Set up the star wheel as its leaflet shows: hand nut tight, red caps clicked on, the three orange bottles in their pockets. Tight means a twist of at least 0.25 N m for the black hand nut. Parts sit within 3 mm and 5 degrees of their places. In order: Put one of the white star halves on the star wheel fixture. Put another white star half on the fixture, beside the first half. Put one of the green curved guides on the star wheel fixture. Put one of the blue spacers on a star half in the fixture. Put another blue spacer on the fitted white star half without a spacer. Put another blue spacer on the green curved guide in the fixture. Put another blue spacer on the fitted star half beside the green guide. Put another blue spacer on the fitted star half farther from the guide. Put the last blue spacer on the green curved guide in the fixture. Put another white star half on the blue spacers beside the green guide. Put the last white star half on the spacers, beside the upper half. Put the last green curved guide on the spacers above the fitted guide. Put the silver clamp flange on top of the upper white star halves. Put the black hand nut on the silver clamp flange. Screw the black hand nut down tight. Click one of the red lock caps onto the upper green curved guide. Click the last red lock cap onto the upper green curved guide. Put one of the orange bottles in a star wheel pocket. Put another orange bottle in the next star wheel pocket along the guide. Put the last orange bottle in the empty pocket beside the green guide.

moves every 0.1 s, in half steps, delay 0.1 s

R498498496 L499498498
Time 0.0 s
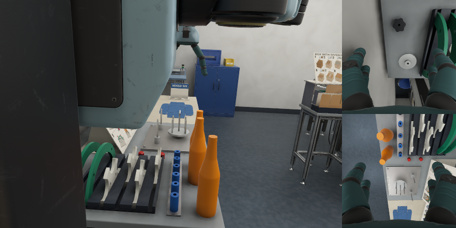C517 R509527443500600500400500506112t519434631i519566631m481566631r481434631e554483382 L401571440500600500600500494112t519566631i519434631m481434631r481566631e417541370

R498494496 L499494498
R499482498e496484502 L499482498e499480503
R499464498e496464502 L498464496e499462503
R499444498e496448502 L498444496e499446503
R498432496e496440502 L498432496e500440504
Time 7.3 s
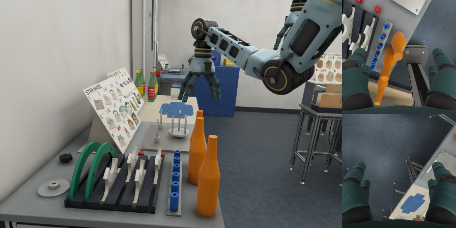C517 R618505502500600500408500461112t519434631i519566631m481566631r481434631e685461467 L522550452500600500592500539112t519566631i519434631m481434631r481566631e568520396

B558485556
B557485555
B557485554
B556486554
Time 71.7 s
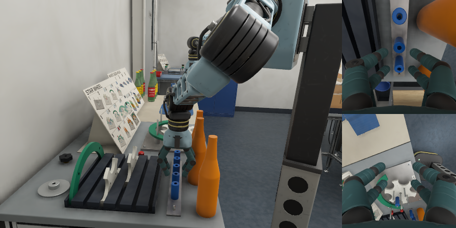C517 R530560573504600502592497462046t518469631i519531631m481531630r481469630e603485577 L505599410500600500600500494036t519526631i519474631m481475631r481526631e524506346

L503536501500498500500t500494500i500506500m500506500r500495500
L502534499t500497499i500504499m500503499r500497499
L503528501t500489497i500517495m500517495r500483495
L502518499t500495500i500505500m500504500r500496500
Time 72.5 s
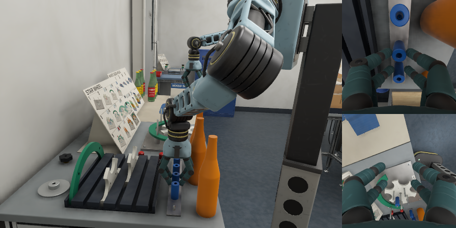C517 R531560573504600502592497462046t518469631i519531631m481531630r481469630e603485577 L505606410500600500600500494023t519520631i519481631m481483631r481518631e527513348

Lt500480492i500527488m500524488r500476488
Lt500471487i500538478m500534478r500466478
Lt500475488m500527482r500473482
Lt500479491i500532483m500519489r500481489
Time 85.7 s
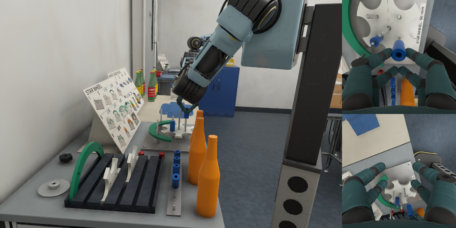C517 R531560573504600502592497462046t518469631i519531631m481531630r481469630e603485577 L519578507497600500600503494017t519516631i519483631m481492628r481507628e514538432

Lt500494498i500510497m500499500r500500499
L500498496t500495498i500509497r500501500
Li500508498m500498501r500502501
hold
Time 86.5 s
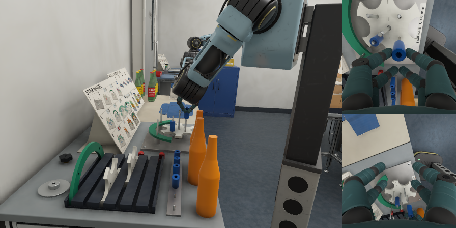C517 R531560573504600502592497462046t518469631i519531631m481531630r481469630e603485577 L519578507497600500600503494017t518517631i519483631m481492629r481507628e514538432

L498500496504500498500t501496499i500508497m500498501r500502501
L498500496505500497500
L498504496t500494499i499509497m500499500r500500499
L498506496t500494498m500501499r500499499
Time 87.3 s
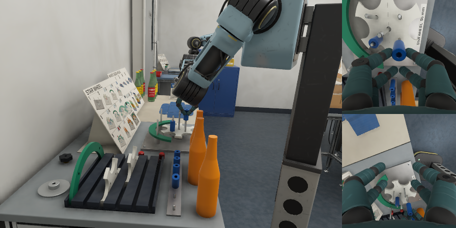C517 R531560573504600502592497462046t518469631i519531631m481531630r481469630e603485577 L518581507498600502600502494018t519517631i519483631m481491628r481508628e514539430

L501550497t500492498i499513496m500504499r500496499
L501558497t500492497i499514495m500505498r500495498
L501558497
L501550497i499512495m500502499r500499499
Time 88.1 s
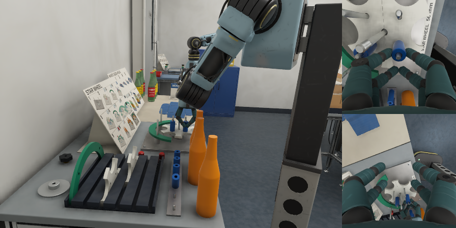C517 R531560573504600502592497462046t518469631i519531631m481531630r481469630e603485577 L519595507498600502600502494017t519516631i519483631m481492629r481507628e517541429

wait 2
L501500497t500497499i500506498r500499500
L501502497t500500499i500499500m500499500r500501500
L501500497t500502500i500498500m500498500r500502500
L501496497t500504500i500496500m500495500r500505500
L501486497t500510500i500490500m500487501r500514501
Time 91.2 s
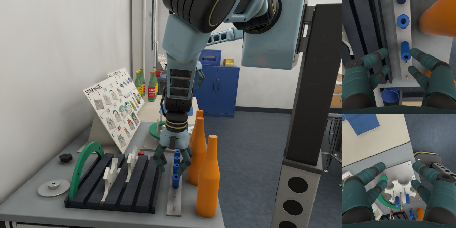C517 R531560573504600502592497462046t518469631i519531631m481531630r481469630e603485577 L502596409497599515598506483036t519526631i519474631m481474631r481526631e508487349

L510534480
L506546493
L504546498
L504534498
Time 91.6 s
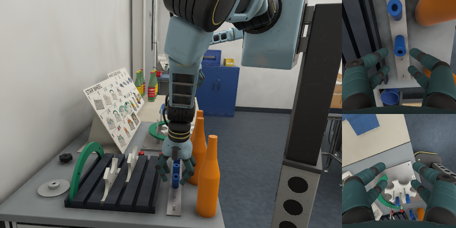C517 R530560573504600502592497462046t518469631i519531631m481531630r481469630e603485577 L504602406497599516598506482036t519526631i519474631m481474631r481526631e508487349

L502518499
hold
hold
hold
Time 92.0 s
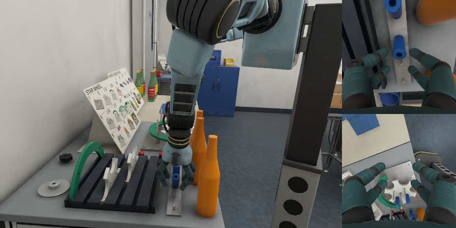C517 R530560573504600502592497462046t518469631i519531631m481531630r481469630e603485577 L504606406497599516598505482036t519526631i519474631m481474631r481526631e510492349

hold
hold
L503498501
hold
hold
L503500501
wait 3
L502504499t500489500i500511500m500511500r500490500
L502506499t500494499i500510498m500510498r500491498
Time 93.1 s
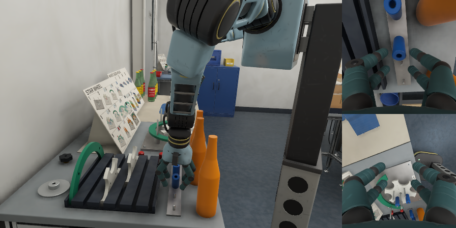C517 R530560573504600502592497462046t518469631i519531631m481531630r481469630e603485577 L504606406497599516598506482036t519526631i519474631m481474631r481526631e510492349

L502506499t500497500i500503500m500504500r500497500
Lt500496500i500504500m500504500r500496500
hold
Lr500497501
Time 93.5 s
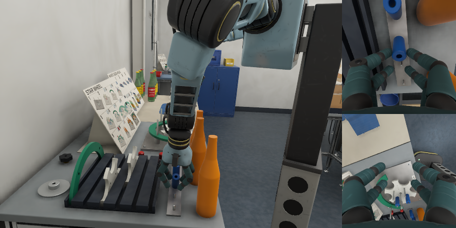C517 R530560573504600502592497462046t518469631i519531631m481531630r481469630e603485577 L504606406497599516598506482023t519520631i519481630m481482631r481519630e510493349

Lt500496498i500507498m500507498r500494498
Lt500487494i500522490m500520491r500481491
Lt500480490i500532482m500529483r500471484
Lt500482492i500529485m500522487r500478488
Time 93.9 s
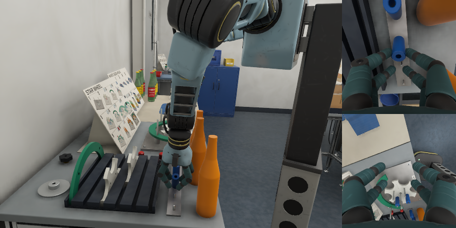C517 R530560573504600502592497462046t518469631i519531631m481531630r481469630e603485577 L504607406497599516598506482018t519516630i519482631m481489629r481512629e510493349

Li500528487m500515492r500485493
Lt499484494i500526488m500514493r500486493
Li500525488m500513494r500487494
Lt500485495i500525489m500512494r500488494
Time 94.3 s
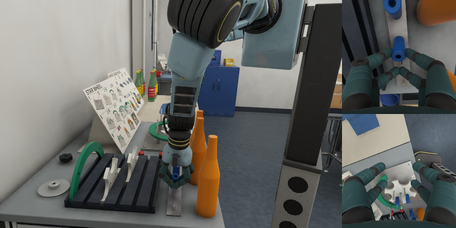C517 R530560573504600502592497462046t518469631i519531631m481531630r481469630e603485577 L504607406497599516598506482016t519515630i519483631m481495627r481506627e510494349

L501498502494500501500t500487495i500523490m500511495r500490495
L502496508481500502500t500488495i500521491m500509495r500491496
L502494514469500503500t500489496i500519492m500507496r500493497
L504494518462500504500t500490496i500518493m500506497r500495497
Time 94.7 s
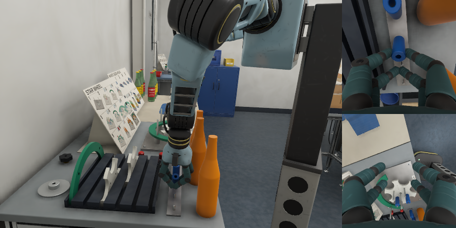C517 R530560573504600502592497462046t518469631i519531631m481531630r481469630e603485577 L504606407497599513598505481016t519516630i519483631m481495627r481506627e511495349

L505490515465500505500t500490497i500517494m500505498r500495498
L503484512t500491497i500516494r500496498
L503472507481500502500m500504498
L502458508481500502500
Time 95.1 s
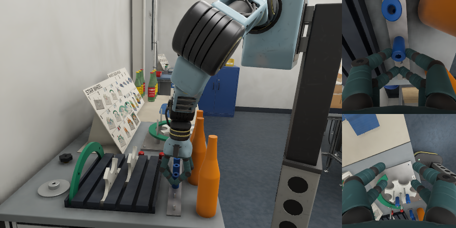C517 R530560573504600502592497462046t518469631i519531631m481531630r481469630e603485577 L504605409495600494598504480017t519516631i519483631m481494628r481507627e513505351

L491450513475500503500t500492497i500515494m500503498r500497498
L470450516473500504500r500497499
L446456527478502504500i500514495
L426464541484504503500t500491497i500516494m500504498e480550542
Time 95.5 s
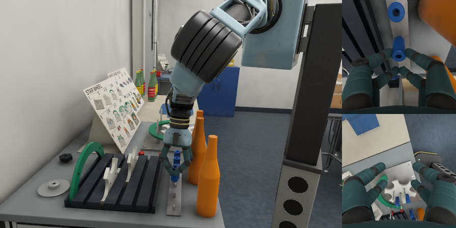C517 R531560573504600502592497462046t518469631i519531631m481531630r481469630e603485577 L503598410494598482598503480017t519516631i519483631m481494627r481507627e512509353

R502500499 L424468564m500505498r500495498
L434466592496504500500
L452462615500504500500
L465458629500506500500m500504498r500496498
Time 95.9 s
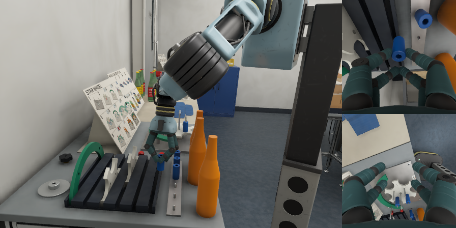C517 R530560573504600502592497462046t518469631i519531631m481531630r481469630e603486577 L491592419493597475598502478017t519516631i519483631m481494627r481507627e509518361

L470456635501506502500
L471456637501506502500
L475456637501506502500
L481456636501506502500e461514635
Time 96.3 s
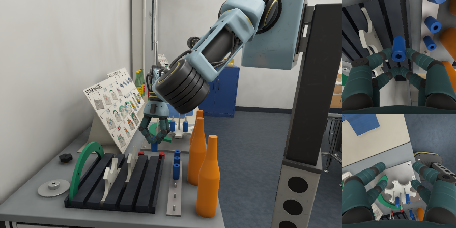C517 R531560573504600502592497462046t518469631i519531631m481531630r481469630e603486577 L485586441492597476597501475017t519516631i519483631m481494627r481507627e504530379

L491456638501506502500e451488633
L502456638501506502500e446466631
L511458638503506501500e450450631
L516458636e457438632
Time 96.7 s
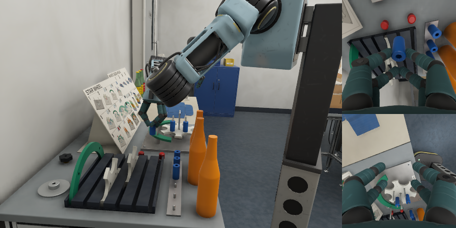C517 R531560573504600502592497462046t518469631i519531631m481531630r481469630e603486577 L482579464491597475596501472017t519516631i519483631m481494627r481507627e497530401

L518462630502504499500e469432629
L518470620502504499500e485436619
L513480595e500454595
L509494562503502501500
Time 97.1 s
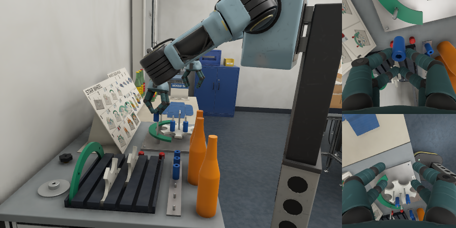C517 R531560573504600502592497462046t518469631i519531631m481531630r481469630e603485577 L484573486491596475595501470017t519516631i519483631m481494627r481507627e491520423

L505502531
L503504512
hold
hold
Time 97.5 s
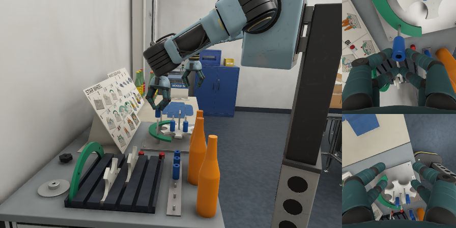C517 R531560573504600502592497462046t518469631i519531631m481531630r481469630e603485577 L485573494490596475595502469017t519516631i519483631m481494627r481507627e492517431

hold
L501502497
L502506499
L501516497
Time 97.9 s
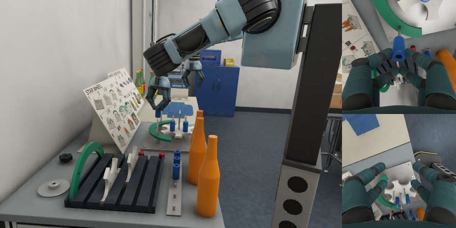C517 R531560573504600502592497462046t518469631i519531631m481531630r481469630e603485577 L485573495490597476595502469017t519516631i519483631m481494627r481507627e492517431

L501526497
L501538497
L501548497
L501564497
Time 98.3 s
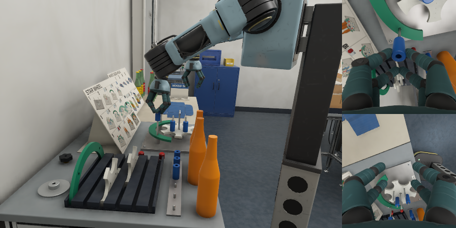C517 R531560573504600502592497462046t518469631i519531631m481531630r481469630e603485577 L485578495490597476595502469017t519516631i519483631m481494627r481507627e493518431

L501576497
L503576497t500492498i499515494r500497499
L501564497i499515494
L502542499i499515494m500503499
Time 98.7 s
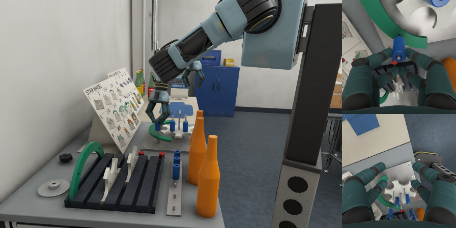C517 R531560573504600502592497462046t518469631i519531631m481531630r481469630e603485577 L485589494490596476595502469017t519516631i519483631m481494627r481507628e496522432

L502522499i499514494r500497499
Lt500493497i499513495m500502499r500498499
Lt500493498i499512496m500501500r500499500
Lt500494498i499511496r500501500
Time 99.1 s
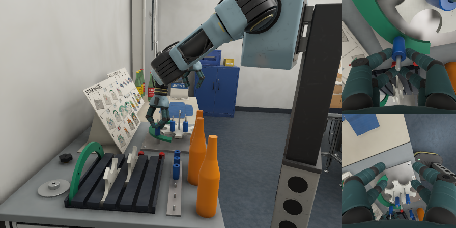C517 R531560573504600502592497462046t518469631i519531631m481531630r481469630e603485577 L485594494490597476595502469017t518517631i519483631m481494628r481507628e498523433

Li498512496r500499500
Lt500497499i499506498m500501500r500499500
L502500499t500499500i500501500r500499500
Lt500502500i500498500m500498500r500502500
Lt500504500i500496500m500496500r500504500
L501492497t500510500i500491500m500486501r500513501
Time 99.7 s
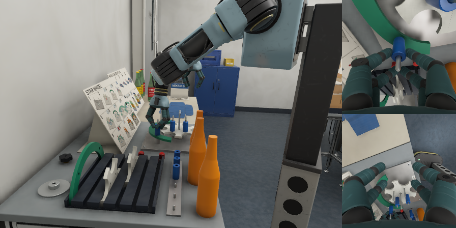C517 R531560573504600502592497462046t518469631i519531631m481531630r481469630e603485577 L485594495490597476595502469020t518518631i519482631m481493628r481508628e498523433

L500478496i500491500m500485502r500514502
L498460492t500505500i500495500m500486502r500513502
L498444486502502499500m500491502e476482482
L493446466504506498500r500505501
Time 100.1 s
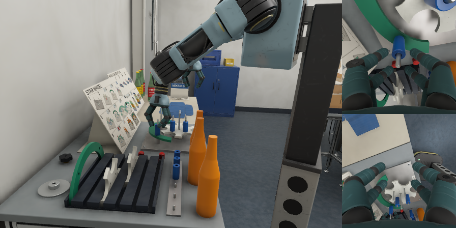C517 R531560573504600502592497462046t518469631i519531631m481531630r481469630e603485577 L485591495490597476595502469037t518527631i519473631m481480630r481521630e497523432

L486462436505512497500m500497501
L477486407506518495500
L473506385508522494500
L475518375508524494500m500499500
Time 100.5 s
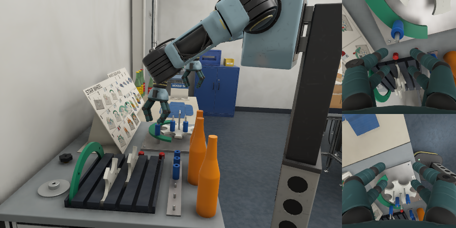C517 R531560573504600502592497462046t518469631i519531631m481531630r481469630e603485577 L483584487490597480593502464036t518526631i519474631m481475631r481525631e491521422

L484524369510526493500
L497526369510526493500e497480360
L512528369509526491500e505472363
L526528371507524492500
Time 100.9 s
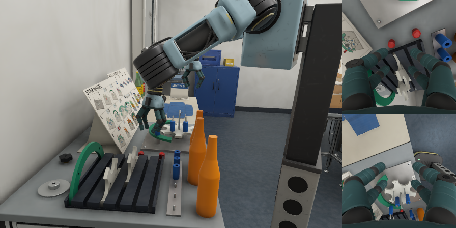C517 R531560573504600502592497462046t518469631i519531631m481531630r481469630e603485577 L480588467490599487587502451036t518526631i519474631m481474631r481525631e489520398

L539530374508524490500
L550528380508526490500
L564528387508526490500
L574526393507526490500
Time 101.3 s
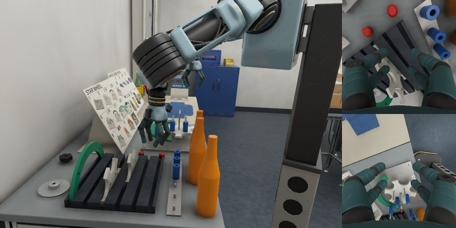C517 R531560573504600502592497462046t518469631i519531631m481531630r481469630e603486577 L486593447494600494579501439036t518526631i519474631m481474631r481525631e493515377

L579524400507524490500
L572520416507520492500
L557516436506516493500
L538516458
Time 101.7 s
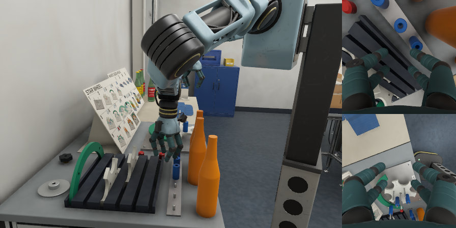C517 R531560573504600502592497462046t518469631i519531631m481531630r481469630e603486577 L498597430498600499570500428036t518526631i519474631m481474631r481525631e499508363

L520524477501506497500
L509534491
L503538497
L502532499
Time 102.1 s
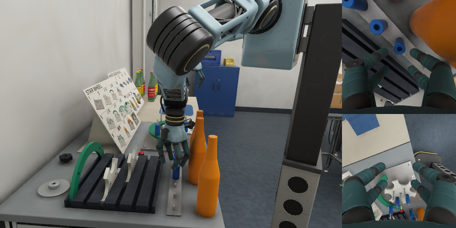C517 R531560573504600502592497462046t518469631i519531631m481531630r481469630e603486577 L502601425500600500566500425036t518526631i519474631m481474631r481525631e501506360

L502520499
hold
L502502499
hold
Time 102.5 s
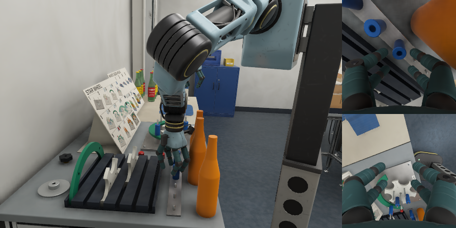C517 R531560573504600502592497462046t518469631i519531631m481531630r481469630e603486577 L502605425500600500566500425036t518526631i519474631m481474631r481525631e501508361

hold
L502504499t500489500i500511500m500511500r500490500
L501508497t500493499i500510498m500510498r500491498
Lt500496500i500504500m500504500r500497500
L501504497t500495500i500505500m500505500r500496500
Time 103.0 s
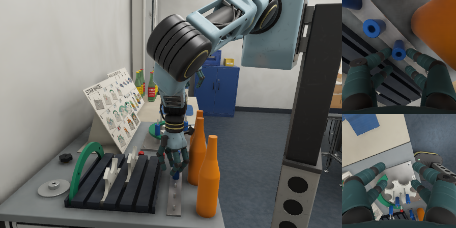C517 R531560573504600502592497462046t518469631i519531631m481531630r481469630e603486577 L502606425500600500566500425022t518519631i519481631m481482631r481519630e501509361

Lt500501500i500499500
Li500499500
Lt500493498i500510497m500508497r500493498
L502500499t500483494i500524490m500521490r500480491
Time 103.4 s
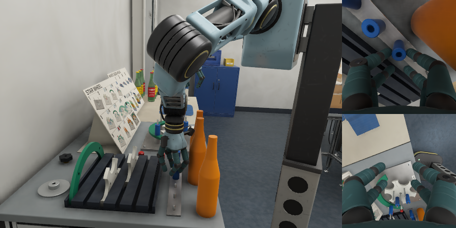C517 R531560573504600502592497462046t518469631i519531631m481531630r481469630e603486577 L502606425500600500566500425023t518520631i519480631m481485631r481516631e501509361

Lt500474488i500536480m500532480r500468481
Li500536479
Lt500481492i500529486m500516491r500484491
Lt500488496i500521492m500507497r500493497
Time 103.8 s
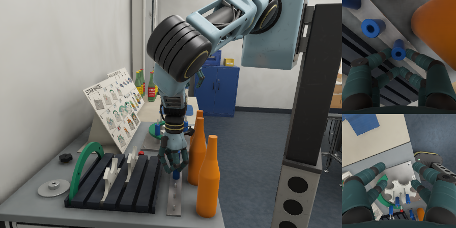C517 R531560573504600502592497462046t518469631i519531631m481531630r481469630e603486577 L502606425500600500566500425016t518515630i519483630m481496626r481506627e501509361

Lt500493498i500514495m500501500r500499500
Li500513495m500500501r500499500
L502492499t500493498i500513496r500500501
L502480499i500512496m500499500
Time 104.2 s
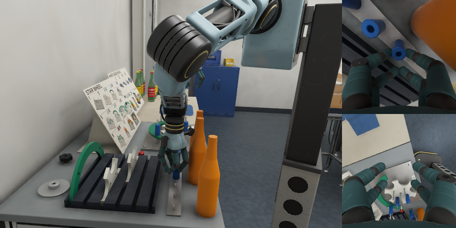C517 R531560573504600502592497462046t518469631i519531631m481531630r481469630e603486577 L503606425500600500566500425018t518517630i519482631m481494628r481508628e501509361

L499458507t500493498r500501500
L493434523500504500500t500494499i500511497m500499500
L482420546500508500500r500501500
L470416573500514500500t500493498i500512496m500501500r500499500e469500534
